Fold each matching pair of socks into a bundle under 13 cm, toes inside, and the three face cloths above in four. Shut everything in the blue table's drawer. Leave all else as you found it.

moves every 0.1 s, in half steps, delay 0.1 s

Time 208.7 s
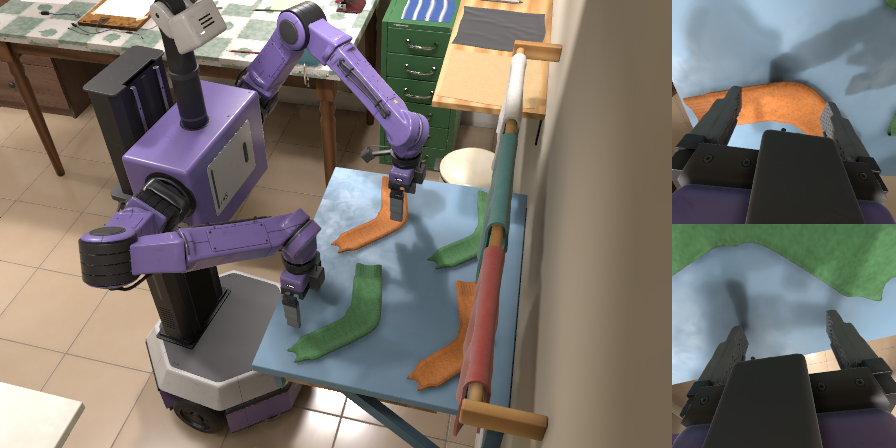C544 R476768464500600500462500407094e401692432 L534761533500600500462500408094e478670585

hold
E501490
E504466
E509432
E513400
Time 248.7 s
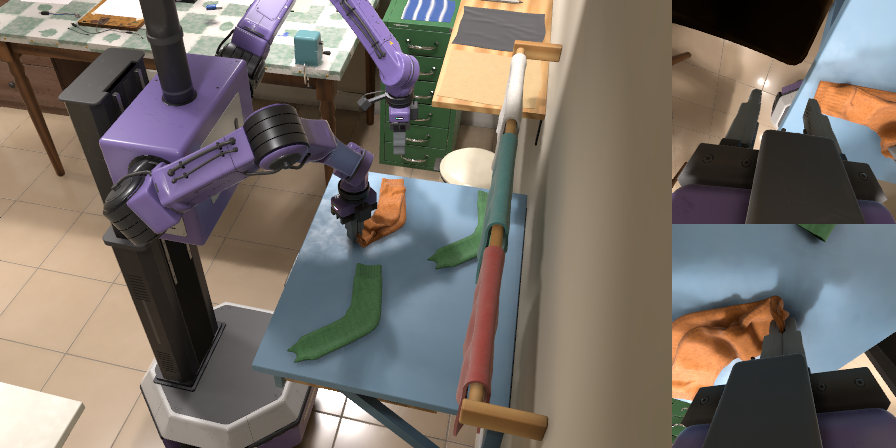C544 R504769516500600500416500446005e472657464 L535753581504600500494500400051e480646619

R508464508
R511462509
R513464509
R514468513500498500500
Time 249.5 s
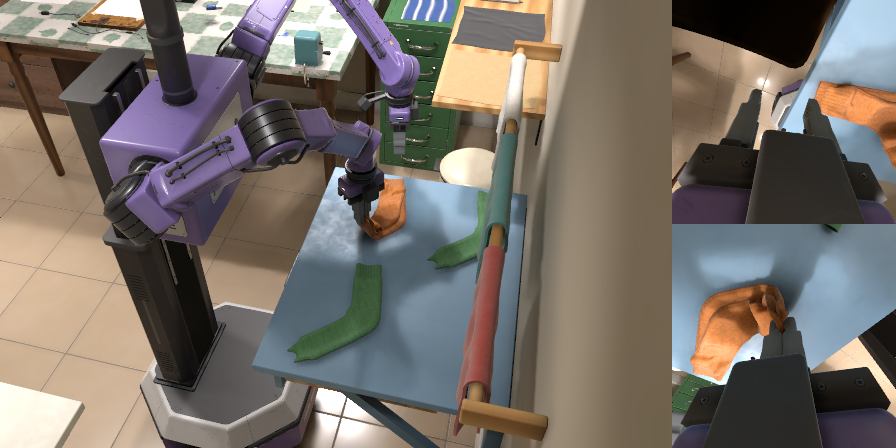C544 R509758520500600500417500444005e470655463 L535753581503600500494500400051e480646619

R525486524500486500500
R525494524500484500500e513526509
R525502524500484500500
R525508524500482500500
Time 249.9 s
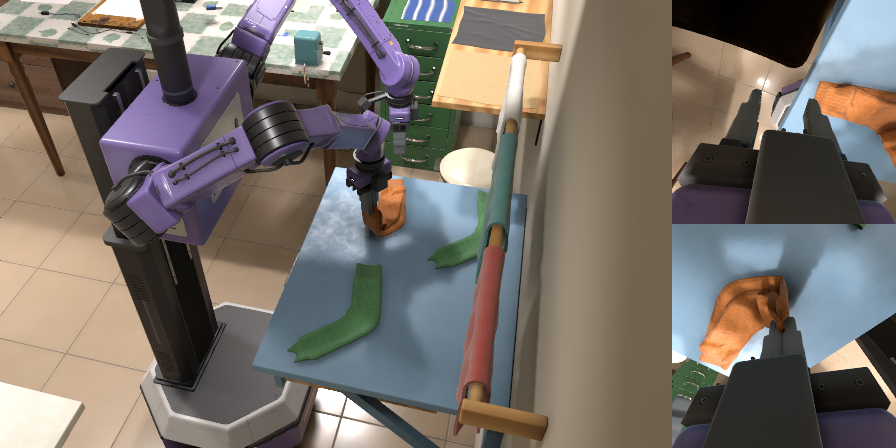C544 R513755525500600500422500438005e471658466 L535753581503600500494500400051e480646619

R525510524500482500500
R521514523500482500500
R520514519501484498500
R518520518501486498500e511532511
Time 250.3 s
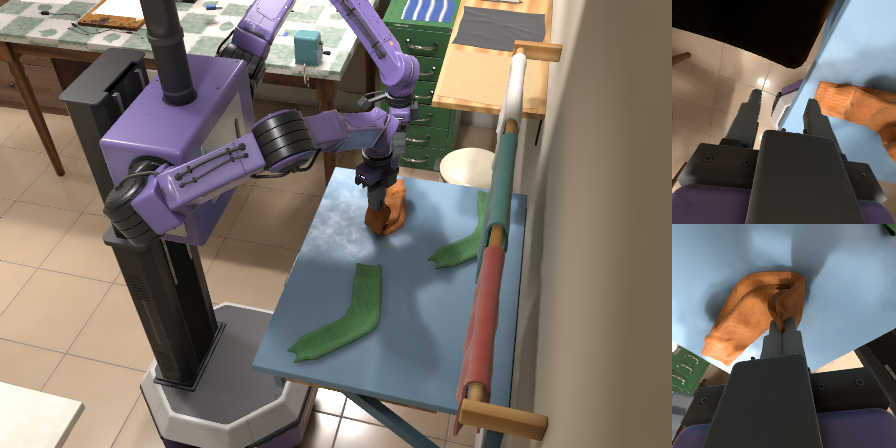C544 R518757529500600500429499430005e474663469 L535753581503600500494500400051e479646619

R517522516502488499500e514538506
R514528515500488500500e518550503
R512530513500488500500e517552501
R510530512499490498500e513546501
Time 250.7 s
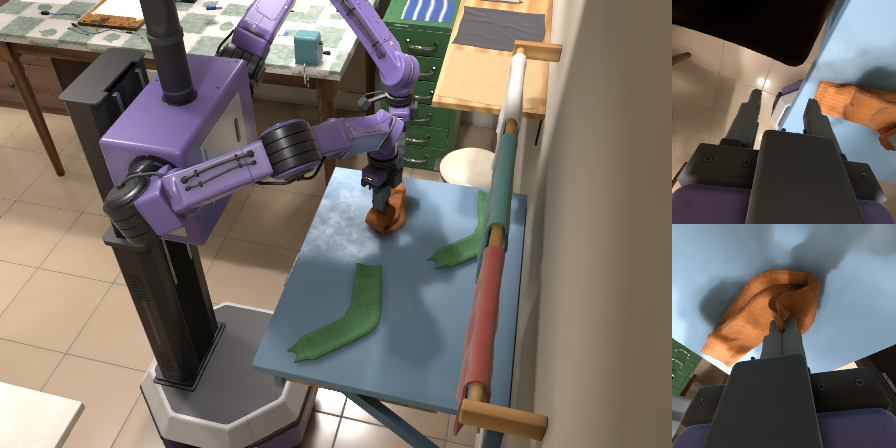C544 R521761532500600500435500424005e476670470 L535753581504600500494500400051e480646619

R507524509e509534502
R504516505500496500500
hold
hold
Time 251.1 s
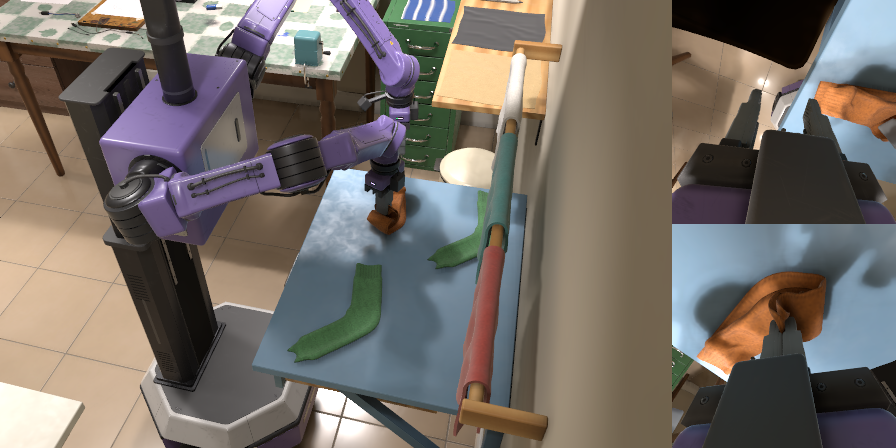C544 R522766534500600500438500421005e478677471 L535753581503600500494500400051e480646619

hold
R503502503500496500500
R504504507500492500510
R508504512500494500508
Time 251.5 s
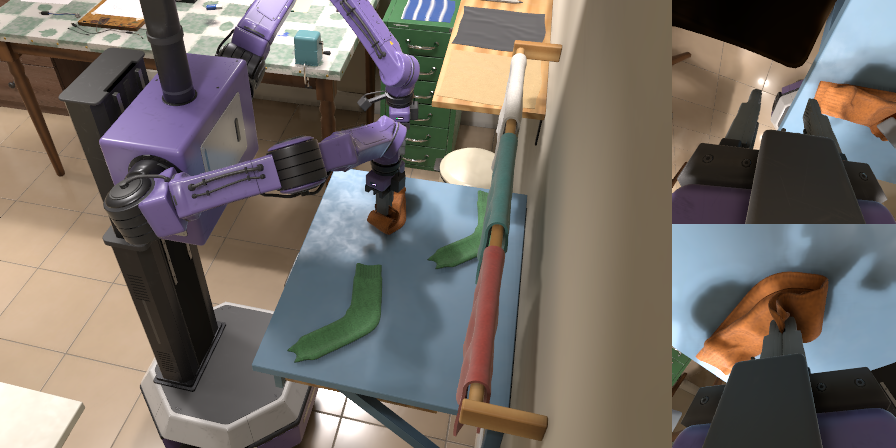C544 R523766534500600500440500420011e478678471 L535753581503600500494500400051e480646619

R506502515500496500500e502522506
Re506534492
Re510550476
R502500499e511564472
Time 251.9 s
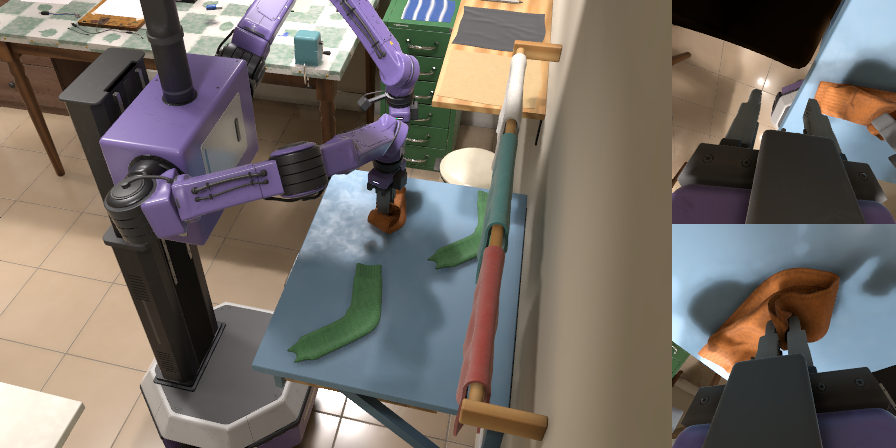C544 R523766536500600500442500419013e479682472 L535753581503600499494500400051e480646619

Re508570469
Re504574476 Le501498498
R502500501499500498513e499570482
R504502505e499554498
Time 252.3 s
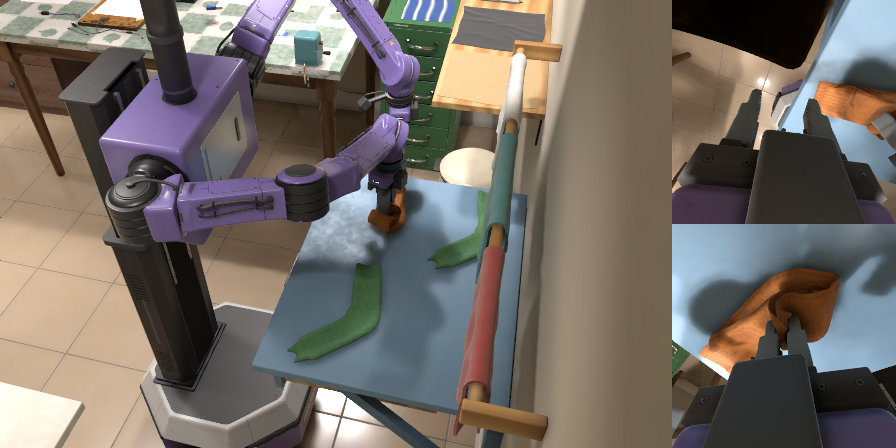C544 R523766537499600500442500418013e480691468 L535753581503600500494500400051e480646619

R507498510e497520511
R507496519
R510494520
R508492523
